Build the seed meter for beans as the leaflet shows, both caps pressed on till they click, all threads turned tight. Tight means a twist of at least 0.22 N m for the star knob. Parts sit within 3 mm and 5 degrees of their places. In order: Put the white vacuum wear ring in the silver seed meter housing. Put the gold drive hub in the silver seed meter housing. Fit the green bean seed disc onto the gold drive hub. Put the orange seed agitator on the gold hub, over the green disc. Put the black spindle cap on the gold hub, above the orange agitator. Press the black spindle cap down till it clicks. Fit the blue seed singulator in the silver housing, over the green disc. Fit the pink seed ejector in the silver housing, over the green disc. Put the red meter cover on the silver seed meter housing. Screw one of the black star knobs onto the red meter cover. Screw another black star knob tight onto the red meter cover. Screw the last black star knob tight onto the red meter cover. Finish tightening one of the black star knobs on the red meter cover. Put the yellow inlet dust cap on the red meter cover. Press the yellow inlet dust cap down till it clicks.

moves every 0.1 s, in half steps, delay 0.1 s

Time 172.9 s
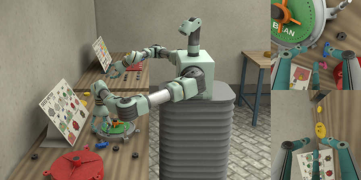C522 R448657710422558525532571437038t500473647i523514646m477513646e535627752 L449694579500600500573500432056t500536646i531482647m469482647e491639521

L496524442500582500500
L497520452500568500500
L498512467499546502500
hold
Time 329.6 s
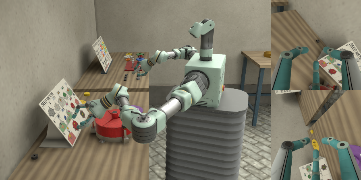C522 R505657724437558552507571430038t500473647i523514646m477513646e601627730 L428657540418557499444421525048t500532646i527484646m472485647e501634475

B473546412
B473546411
B473547410
B473546410
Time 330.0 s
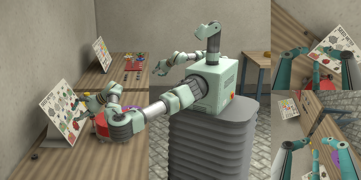C522 R543657720452557566489571430038t500473647i523514646m477513646e638627703 L423657560420557519452421538048t500532646i527484646m472485647e478634480

B473546411
B474545413
B475544416
B476541420
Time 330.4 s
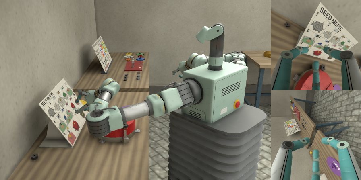C522 R578657708469557576473571435038t500473647i523514646m477513646e666627668 L423657582427557538463421549048t500532646i527484646m472485647e457634490

B477538425
B479536430
B480533436
B482529443
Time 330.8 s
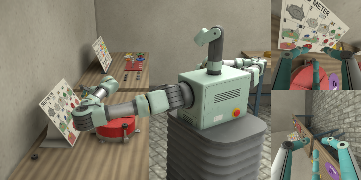C522 R604657692485557580460571442038t500473647i523514646m477513646e682627636 L427658599436557551473421555048t500532646i527484646m472485647e442634503

B484524452
B487520460
B490516468
B493512476
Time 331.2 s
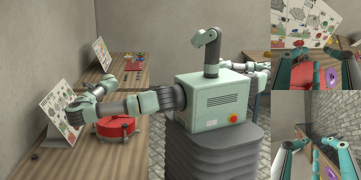C522 R617657680494557582454571447038t500473647i523514646m477513646e689627615 L431658608443557559480421558048t500532646i527484646m472485647e435634511

B495507486
hold
hold
hold
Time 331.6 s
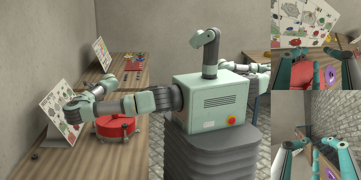C522 R620657677496557582452571448038t500473647i523514646m477513646e690627610 L432658610444557560481421558048t500532646i527484646m472485647e433634513

hold
hold
hold
L491498471503492497500
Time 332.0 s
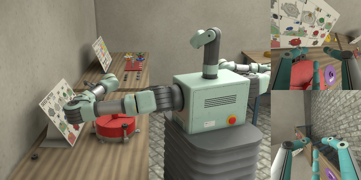C522 R620657677496558582452571448038t500473647i523514646m477513646e690627610 L432658610444557560481421558048t500532646i527484646m472485647e433634513

L482498444508484494500
L466496409509472489500
L452496384513462487500
L439496371514456488500
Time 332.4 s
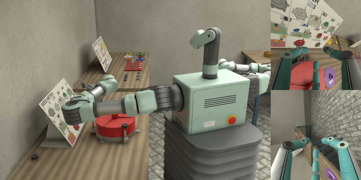C522 R620657677496558582452571448038t500473647i523514646m477513646e690627610 L428658600440557556472420552048t500532646i527484646m472485647e433630504

L430498366515452487500
L419498369517450489500
L413498374518450487500
L406500381519450489500
